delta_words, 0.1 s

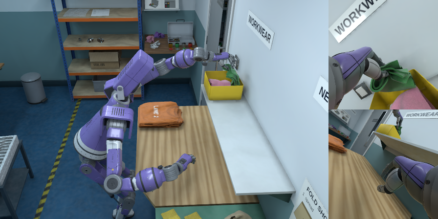R 143 1189 1202, 34 82 46, 49 -57 66, 28, tips 15 25 125, 21 69 125, 4 68 125, -13 69 122. L 421 785 1639, 64 77 3, -77 64 -3, 1, tips 18 -38 125, 22 -56 127, 9 -53 127, -12 -78 122. Base. Camera 2141, 0 56 83, 100 -1 0

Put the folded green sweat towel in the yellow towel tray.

R right 0 open 1t500500500m500501500r500500500 L left 4 down 3 tipleft 1 close 1t503460477i497530486m496514492r500500500
